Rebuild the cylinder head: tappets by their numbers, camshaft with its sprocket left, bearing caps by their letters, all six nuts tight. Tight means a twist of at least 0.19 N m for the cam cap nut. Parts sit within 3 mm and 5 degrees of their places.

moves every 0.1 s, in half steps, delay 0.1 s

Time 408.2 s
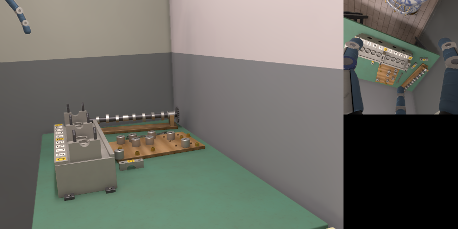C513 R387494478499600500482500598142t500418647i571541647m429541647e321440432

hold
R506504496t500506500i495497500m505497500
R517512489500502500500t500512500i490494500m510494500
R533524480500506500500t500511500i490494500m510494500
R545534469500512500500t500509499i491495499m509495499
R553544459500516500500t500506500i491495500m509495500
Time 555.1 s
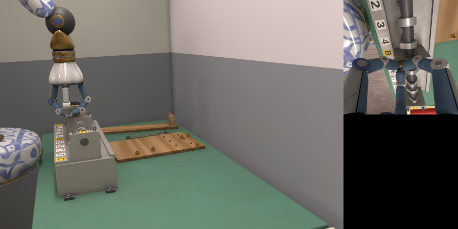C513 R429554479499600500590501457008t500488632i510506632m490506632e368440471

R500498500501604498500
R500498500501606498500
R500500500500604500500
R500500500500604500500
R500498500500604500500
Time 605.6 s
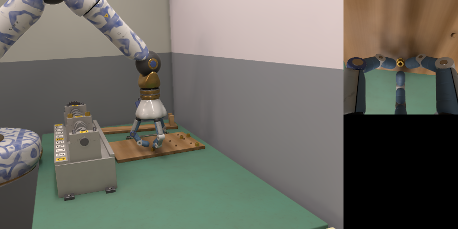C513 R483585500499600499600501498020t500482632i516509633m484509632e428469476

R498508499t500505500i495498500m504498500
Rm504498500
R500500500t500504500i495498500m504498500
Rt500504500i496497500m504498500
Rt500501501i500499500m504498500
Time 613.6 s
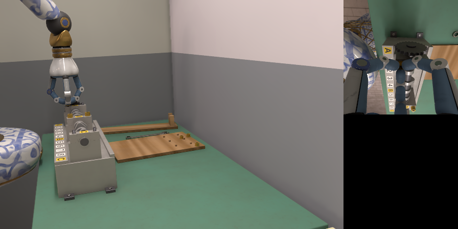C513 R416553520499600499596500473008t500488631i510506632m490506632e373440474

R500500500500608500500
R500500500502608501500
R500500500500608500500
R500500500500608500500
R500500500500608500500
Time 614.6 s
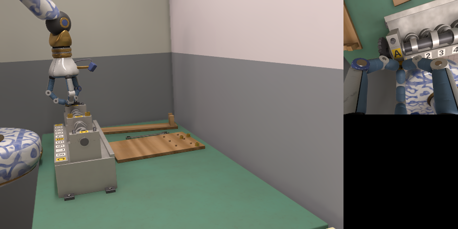C513 R416553520499600499454499411009t500488631i511506633m489506632e373440473

R500498500500438500500t500497500m498501500
R500498500498408499500i502501499m498501500
R500498500500396500500i503502499m498501500
R500500500500394500500t500499501i502502500
R500500500500392500500t500499501
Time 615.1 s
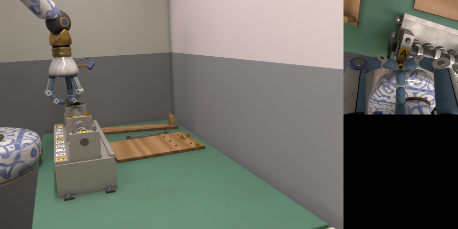C513 R416553520500600499516499401015t500484632i513507632m487507632e373440473

R500500500500392500500
R500500500500392500500m499501500e498502499
R500500500500392500500
R500500500500394500500
R500498500500392500500
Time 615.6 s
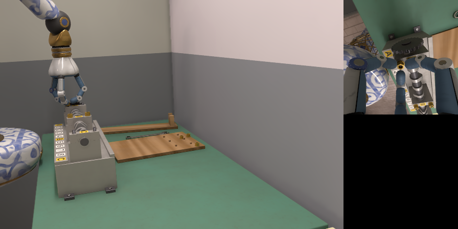C513 R416553520500600499593500463018t500483633i514508633m485508632e373440472

R500500500500392500500e499500502
R500500500499392502500
R500500500498394499500
R500500500500394500500
R501500498500392500500
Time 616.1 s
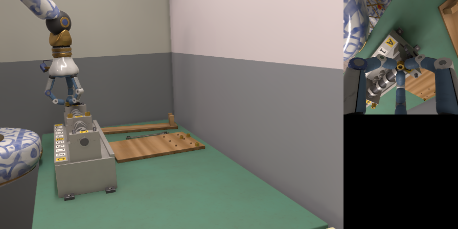C513 R416553520500600499580501560018t500483633i514508633m485509632e373440472

R500498500500392500500e506500496
R500498500500392500500
R500500500500392500500
R500500500500392500500e526504480
R500500500498394499500
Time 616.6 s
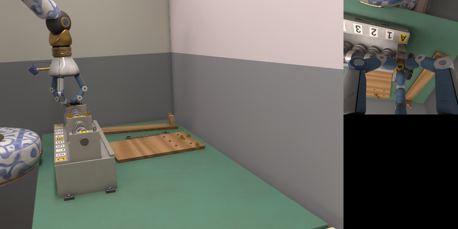C513 R416553520499600500490500599018t500483633i514508633m485509632e377440469

R500500500498394499500
R500500500500392500500
R500500500502392501500
R500500500500394500500
R500500500500394500500e563534461
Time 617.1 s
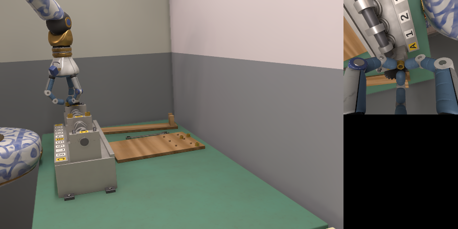C513 R416553520499600499410500543018t500483633i514508633m485509632e392445457

R500498500500392500500
R500498500500392500500
R500500500500394500500
R500502500500394500500
R500502500502398501500t500502500i498499500m502499500e554548479
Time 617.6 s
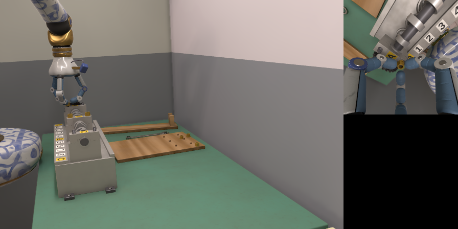C513 R416552520499600499416499445018t500483633i514509633m485509632e410457447

R500502500502422501500t500505500i496497500m504498500
R498502499500450500500
R498500499500476500500t500505500i496497500m504498500
R500500500500492500500t500499500i499500500m504497500
Rt500499500m502499500
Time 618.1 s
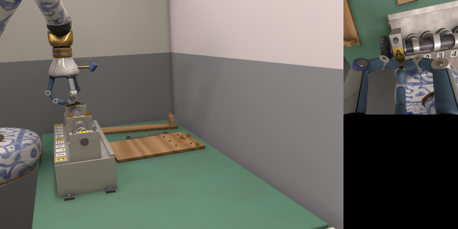C513 R416553520499600499465499406010t500488633i511506633m489507632e420466443

Rt500502498i497498497m502499498
R500500500500502500500t500505497i494496496m504498496
R500500500500514500500t500504498i495497497m503498497
R500500500500532500500
R500500500500564500500
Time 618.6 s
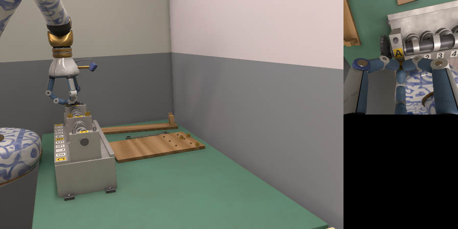C513 R416553520499600499461499408007t500489632i510506632m490506632e419465443

R500500500500594500500
R500500500498606499500
R500500500498608499500
R500500500500610500500e430450534
R500500500500610500500
